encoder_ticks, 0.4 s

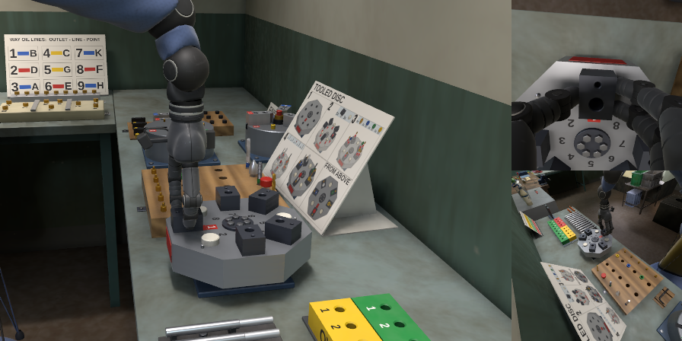R joints 28 130 -42 118 -66 27 33, 343 -768 930, 0 1 -100, 39 92 0, 33, tips 0 -28 176, 15 27 178, -15 27 177. Torso joints 497. Camera -167 -1609 1356, 59 74 -33, 79 -61 3
2366,3530,1571,3394,1295,2355,2428,33,0,-28,176,15,27,178,-15,27,177,497

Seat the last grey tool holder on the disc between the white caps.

2366,3527,1568,3395,1296,2351,2430,19,0,-20,173,15,19,176,-15,19,175,497
